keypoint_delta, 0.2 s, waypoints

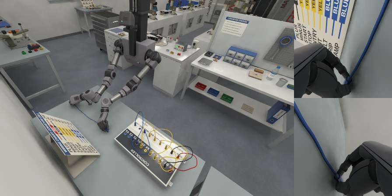R -633 921 864, -57 71 41, -74 -22 -64, 2, tips 13 35 125, 21 59 126, 5 44 72, -11 40 64, -27 38 58. L -266 921 591, 49 70 -51, 53 22 82, 2, tips 14 -34 124, 21 -58 126, 5 -44 71, -11 -40 64, -27 -38 57. Base. Camera 936, 4 68 73, 100 -6 0

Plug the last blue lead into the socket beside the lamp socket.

R497493500500502495506504501t503511496i499490496m500500498r500501497l500501498 L501492499495502499500505506t502490497i499511496m500500498r500499497l500500499 B500500500
